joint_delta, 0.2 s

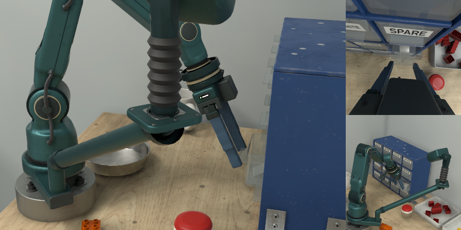R joints 22 9 121 -22 27 40, 272 -195 1022, 32 -31 -90, -71 -71 0, 55. Camera -241 -811 1418, 48 79 -38, 86 -52 2

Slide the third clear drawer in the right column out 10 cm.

R448389641442492604492
